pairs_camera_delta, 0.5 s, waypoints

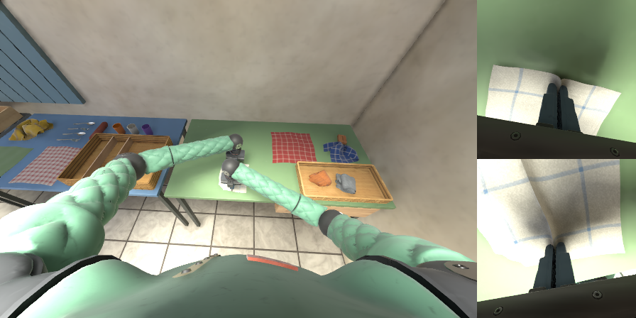R -39 165 943, 0 60 80, 99 9 -7, 2. L -19 31 1046, 0 61 79, 99 9 -7, 2. Base. Head 0 52. Camera 1667, 0 -61 -79

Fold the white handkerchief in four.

R: position x=+1 y=-7 z=-9 rotation rx=-0.4 ry=-0.6 rz=-0.5 grip=-2 | L: position x=+0 y=-7 z=-9 rotation rx=+0.0 ry=+0.1 rz=+0.4 grip=-2 | base forward=-1 left=+0 turn_left=+0.0 | head pan=+0.1 tilt=+0.0
